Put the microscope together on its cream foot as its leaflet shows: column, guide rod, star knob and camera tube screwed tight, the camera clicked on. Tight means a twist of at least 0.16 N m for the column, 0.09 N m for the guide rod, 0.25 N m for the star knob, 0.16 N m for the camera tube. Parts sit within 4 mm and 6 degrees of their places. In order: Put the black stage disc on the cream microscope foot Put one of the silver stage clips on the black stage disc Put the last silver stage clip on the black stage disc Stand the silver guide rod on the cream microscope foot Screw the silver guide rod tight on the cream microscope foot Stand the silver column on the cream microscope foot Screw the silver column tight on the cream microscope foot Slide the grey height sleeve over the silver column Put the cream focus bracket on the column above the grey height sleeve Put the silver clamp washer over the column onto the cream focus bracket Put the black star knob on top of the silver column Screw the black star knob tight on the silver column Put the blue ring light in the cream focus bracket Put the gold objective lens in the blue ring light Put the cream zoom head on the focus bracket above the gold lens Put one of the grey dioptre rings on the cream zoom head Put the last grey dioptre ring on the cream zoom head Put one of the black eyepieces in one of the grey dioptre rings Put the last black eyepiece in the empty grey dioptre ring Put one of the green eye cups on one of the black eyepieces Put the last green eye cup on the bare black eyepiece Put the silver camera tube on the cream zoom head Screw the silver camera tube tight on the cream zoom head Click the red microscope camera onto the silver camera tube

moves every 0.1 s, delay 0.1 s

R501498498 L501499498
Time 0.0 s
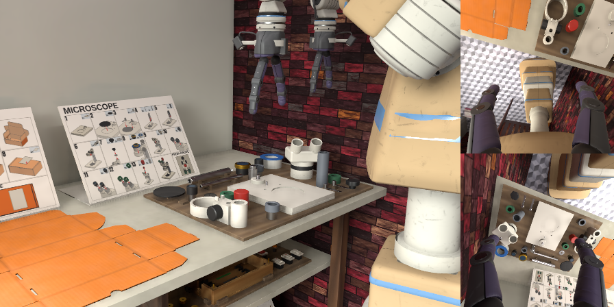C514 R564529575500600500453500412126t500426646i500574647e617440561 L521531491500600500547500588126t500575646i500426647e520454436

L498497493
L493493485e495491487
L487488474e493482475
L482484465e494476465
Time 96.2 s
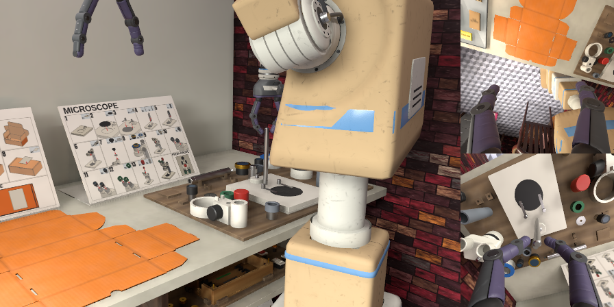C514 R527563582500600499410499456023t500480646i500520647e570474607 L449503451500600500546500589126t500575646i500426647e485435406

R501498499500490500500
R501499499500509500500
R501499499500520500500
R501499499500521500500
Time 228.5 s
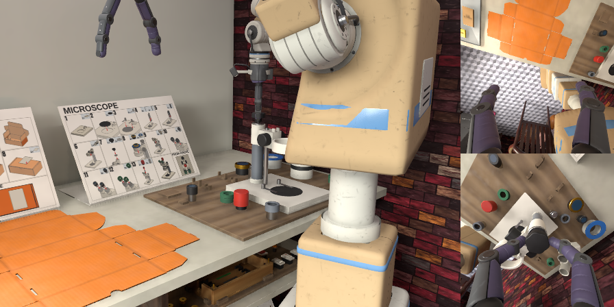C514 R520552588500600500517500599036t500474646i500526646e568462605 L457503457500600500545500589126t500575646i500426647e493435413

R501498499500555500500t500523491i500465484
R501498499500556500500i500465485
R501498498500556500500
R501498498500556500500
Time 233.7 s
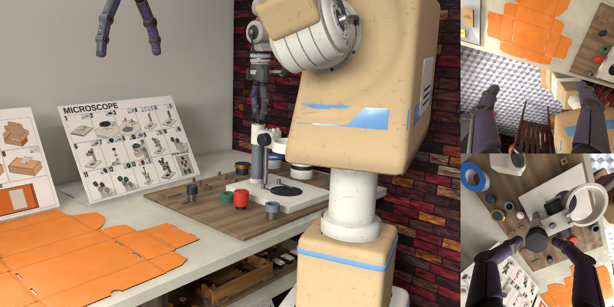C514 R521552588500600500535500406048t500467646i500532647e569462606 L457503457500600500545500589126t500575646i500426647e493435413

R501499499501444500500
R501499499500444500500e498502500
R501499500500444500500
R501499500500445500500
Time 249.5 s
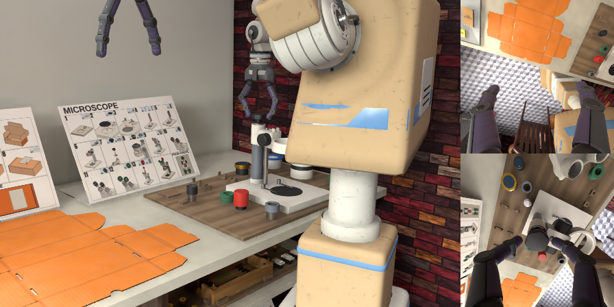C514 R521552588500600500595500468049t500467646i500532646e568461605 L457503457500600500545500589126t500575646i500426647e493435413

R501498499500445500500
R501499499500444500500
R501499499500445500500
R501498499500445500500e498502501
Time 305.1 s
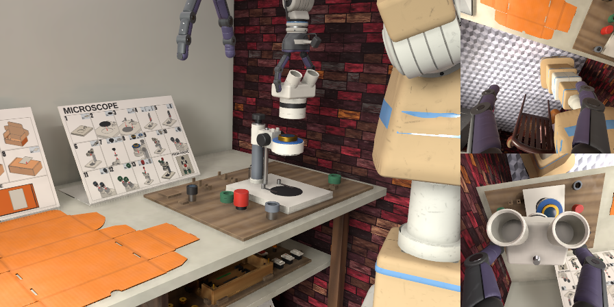C514 R544530576500600501419500441097t500443647i500556647e600452576 L492503437500600500545500589126t500575646i500426647e528435393

R491513472499492500500e485506495
R495515483499495500500e488508499
R498514491e491508501
R501508497e495506501
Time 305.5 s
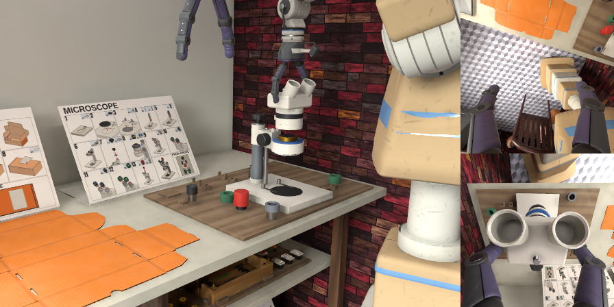C514 R541537566500600500426501433097t500443647i500556647e595453574 L492503437500600500545500589126t500575646i500426647e528435393

R501500499500500501500e498502500
Re499500499
hold
hold
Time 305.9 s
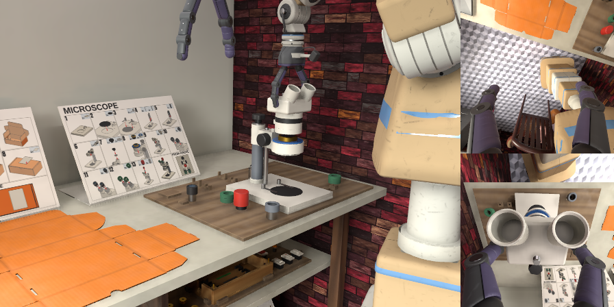C514 R541539566500600500426500433097t500443647i500556647e594455575 L492503437500600500545500589126t500575646i500426647e528435393

hold
hold
R502496499
hold
hold
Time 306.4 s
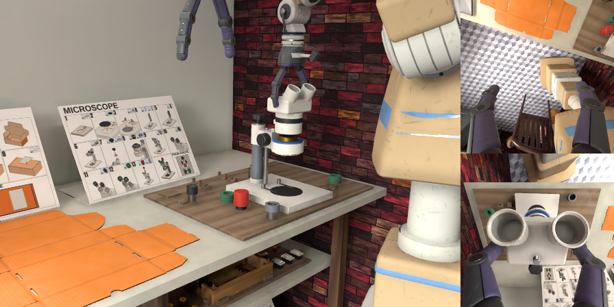C514 R541539566500600500426500433097t500443647i500556647e594455575 L492503437500600500545500589126t500575646i500426647e528435393

hold
R501497500
R501499500
R500500500
R500501499
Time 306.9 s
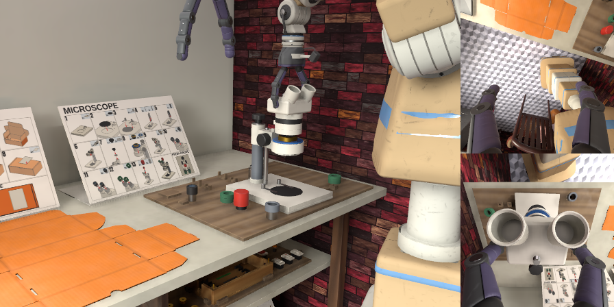C514 R541540566500600500426500433097t500443647i500556647e594455575 L492503437500600500545500589126t500575646i500426647e528435393

R501501499
R502501499
R501500499
R501500499
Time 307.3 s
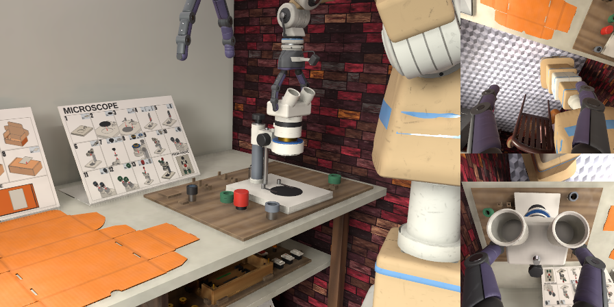C514 R541542566500600500426500433097t500443647i500556647e594456576 L492503437500600500545500589126t500575646i500426647e528435393

R501501499
R501501499
R501501499
R501500499
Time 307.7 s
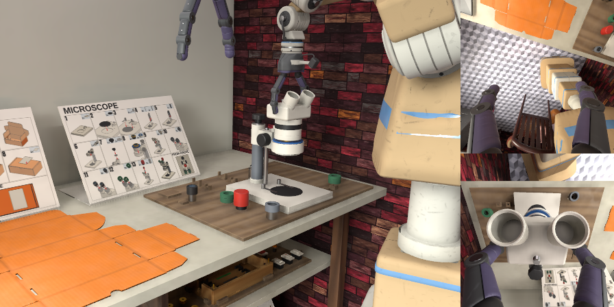C514 R541544566500600500426500433097t500443647i500556647e593457576 L492503437500600500545500589126t500575646i500426647e528435393

R502500498
hold
hold
R501497499
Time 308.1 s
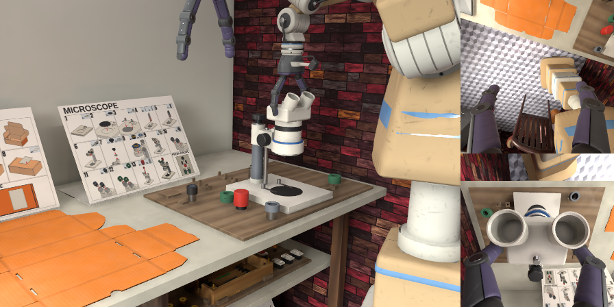C514 R541545566500600500426500433097t500443647i500556647e593458577 L492503437500600500545500589126t500575646i500426647e528435393

hold
R501499499t500520500i500470499
Rt500501500i500500501
Rt500498500i500502500
Rt500496500i500504500
Rt500491500i500508500
Ri500508500
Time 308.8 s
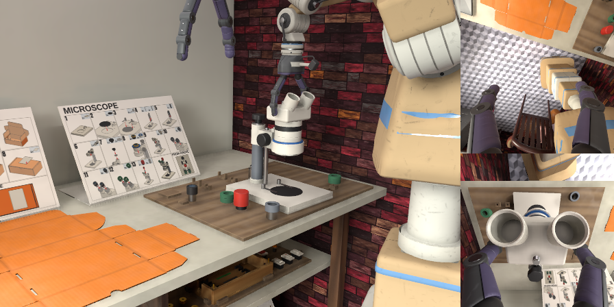C514 R541545566500600500426500433105t500438646i500560647e593458577 L492503437500600500545500589126t500575646i500426647e528435393

Rt500497500i500504500
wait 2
R502498500t500501500
R501492499
R501482499
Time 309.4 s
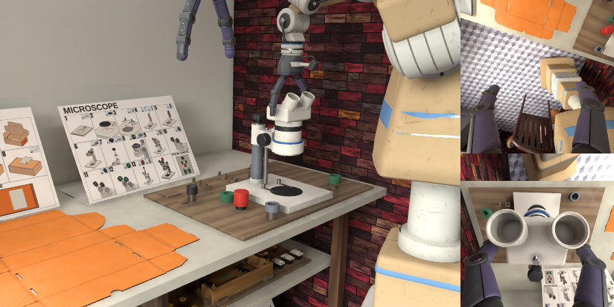C514 R541545566500600500426500433116t500433646i500566647e593458577 L492503437500600500545500589126t500575646i500426647e528435393

R501471499
R501461500e504480485
R501460499
R501466499
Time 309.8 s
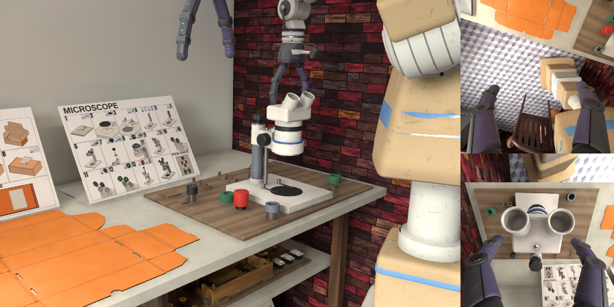C514 R541535566499600500426500433116t500434646i500566647e595453574 L492503437500600500545500589126t500575646i500426647e528435393

R501478499
hold
R501497500
hold
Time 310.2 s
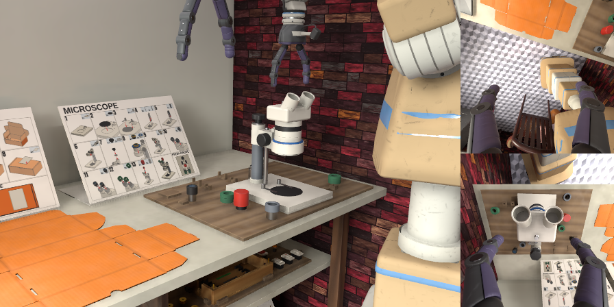C514 R541525566499600500426500433116t500434646i500566647e596448570 L492503437500600500545500589126t500575646i500426647e528435393

hold
hold
R502499499
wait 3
R508496492501498501500t500511500i500489500
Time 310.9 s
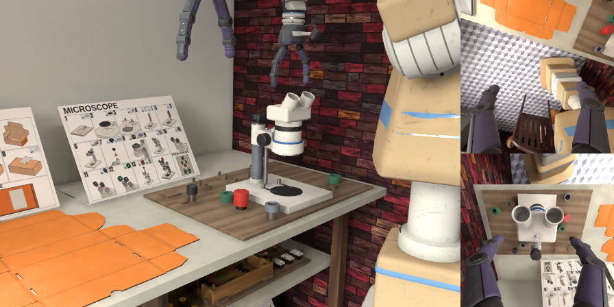C514 R541525566500600500426500433116t500434646i500566647e596448570 L492503437500600500545500589126t500575646i500426647e528435393

R515493483501495503500
R523490471502493505500t500509500i500490500
R527491462502491507500t500505500i500490500
R524501457503490508500t500504500i500489500e518495505
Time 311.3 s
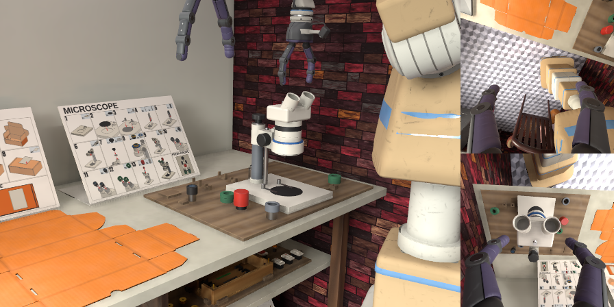C514 R546523560496600502430498429095t500444646i500556647e602446572 L492503437500600500545500589126t500575646i500426647e528435393

R517515456504489508500t500505500i500490500e505498501
R505531462503490507500t500507500i500489500e485505498
R494543470502492505500t500508500i500489500e469513496
R487549476501494504500t500508500i500495500e460518494
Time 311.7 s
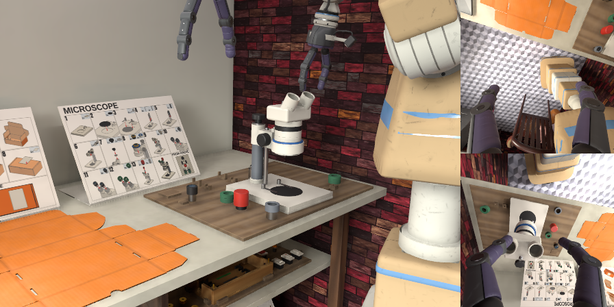C514 R552529544484598506441496419076t500451646i500543647e605446572 L493503437500600500545500589126t500575646i500426647e528435393

R485550479501495504500t500507500i500495500
R485551480502494505500t500507500
R485551481503494505500
R485553482503493506500t500501500
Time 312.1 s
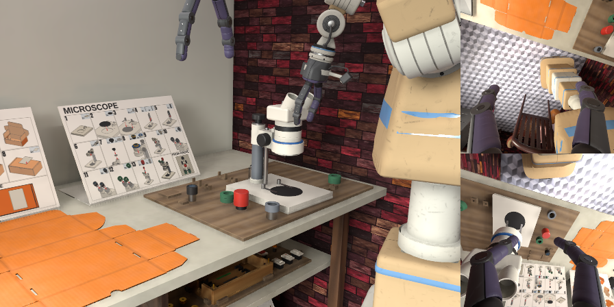C514 R546549535478597507448495415059t500461646i500536647e588454568 L492504437500600500545500589126t500575646i500426647e528435393

R485553483504492507500t500504499i500493498e460537481
R486553486505490508500t500501500i500499500e464539478
R487553487506489508500t500502500i500501500
R489548488506490508500
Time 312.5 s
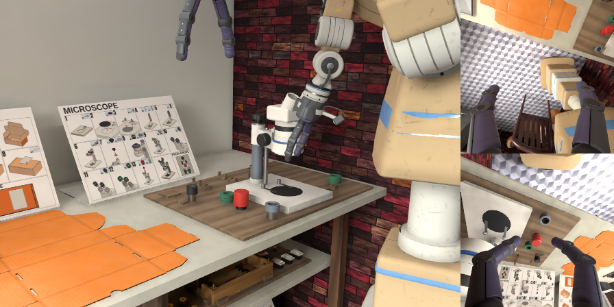C514 R539571528469595510459496409051t500464646i500532646e571468560 L492503437500600500545500589126t500575646i500426647e528435393

R490544490506492508500
R491534494504494506500
R493524498
R496512501501499502500e498517502
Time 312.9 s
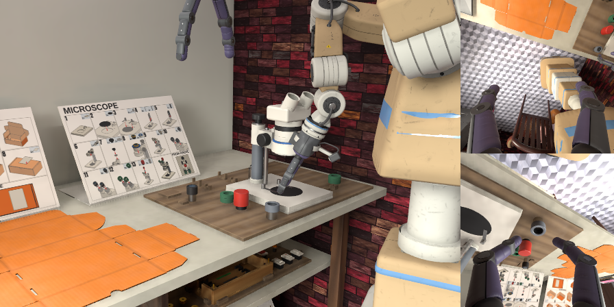C514 R535588524460591512469499405053t500465646i500534647e562485552 L492504436500600500545500589126t500575646i500426647e528435393

hold
hold
hold
R498505501
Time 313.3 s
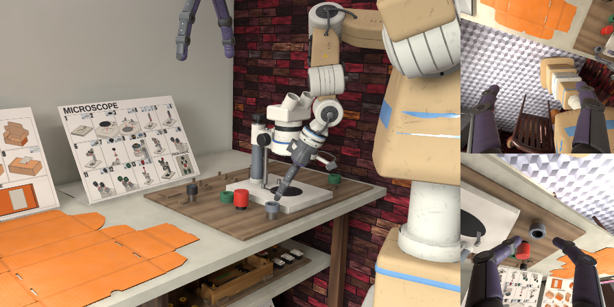C514 R533592524458590513470500404053t500465646i500534647e562489552 L492503437500600500545500589126t500575646i500426647e528435393

R495511502e500516507
R493515503e502522510
R493517503e503523508
R493515503e503520507
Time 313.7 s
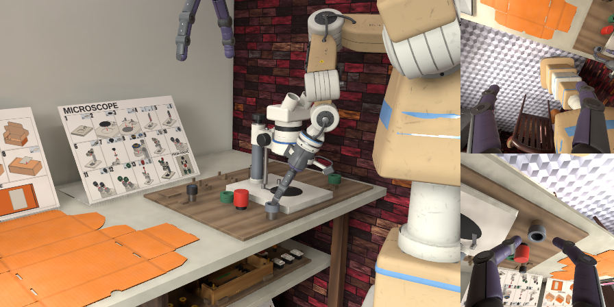C514 R531596524459590513470500405053t500465646i500534647e562494554 L492504436500600500545500589126t500575646i500426647e528435393

R495512502e503517506
R498506501
hold
hold
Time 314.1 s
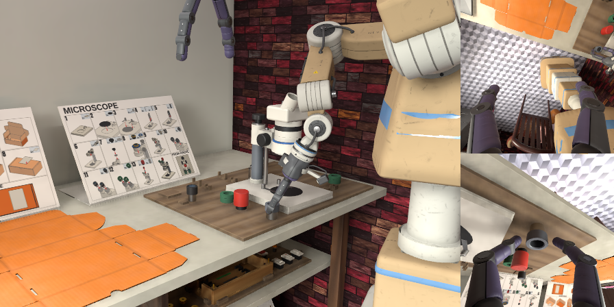C514 R529601525459590513470500405053t500465646i500534647e563501556 L492504436500600500545500589126t500575646i500426647e528435393

hold
Rt500505500i500495500
hold
Rt500505500i500495500
Rt500505500i500495500
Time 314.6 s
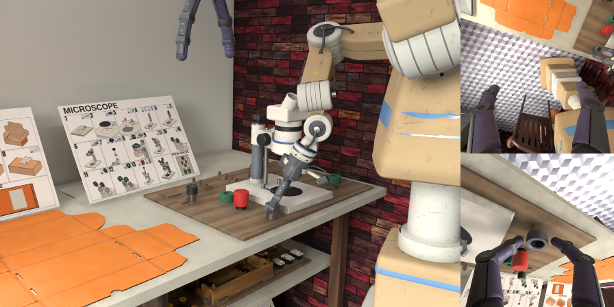C514 R529601525458590513470500404045t500469646i500531647e563501556 L492503436500600500545500589126t500575646i500426647e528435393

Rt500505500i500495500
Rt500505500i500495500
Rt500505500i500495500
Rt500501500i500498500
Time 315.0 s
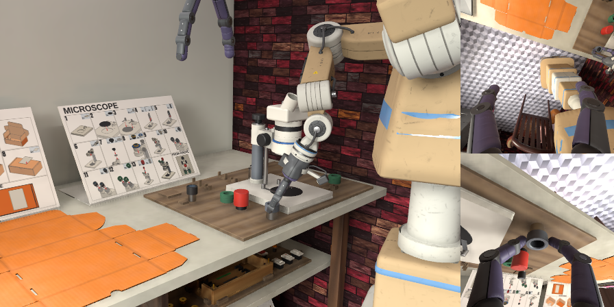C514 R529601525458590513470500404034t500475646i500525647e563501556 L492503436500600500545500589126t500575646i500426647e528435393

Rt500506498i500491497
Rt500512496i500482494
R502493500501499500500t500517494i500475491
R502483500i500476491
R501471500502495499500t500517494i500476491
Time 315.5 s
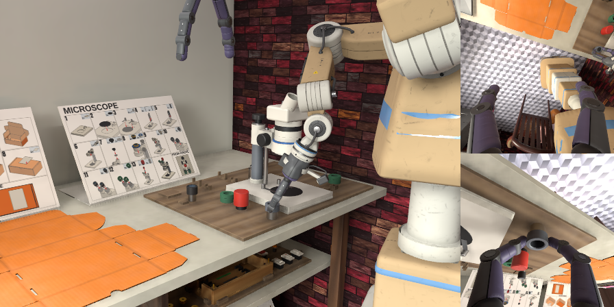C514 R529601525458590513471500404031t500476646i500524646e563500556 L492504437500600500545500589126t500575646i500426647e528435393

R500462501504490497500
R499454501507483494500
R498446502509477493500e509450501
R498442502510474492500
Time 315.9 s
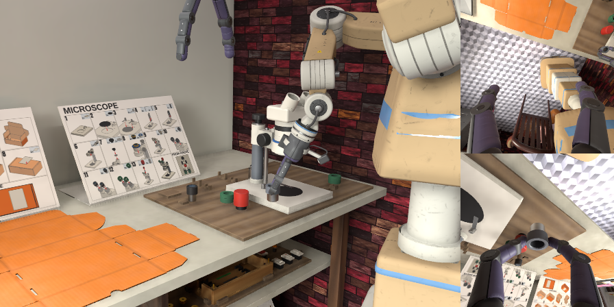C514 R528587526460591512484506401031t500476646i500524646e564488557 L492503437500600500545500589126t500575646i500426647e528435393

R498440502510473492500
R500440503510471491500
R503440505510470491500
R508441507510469491500e528458503
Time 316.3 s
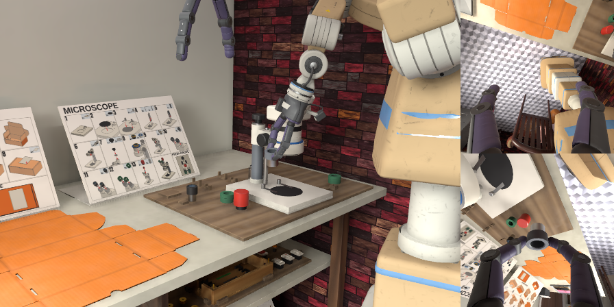C514 R527563526465593511522520405031t500476646i500524646e571468558 L492504436500600500545500589126t500575646i500426647e528435393

R515444509510468491500e531461505
R522447513509467490500e535466509
R529451516509466490500e538471512
R533456519508465490500e541476514
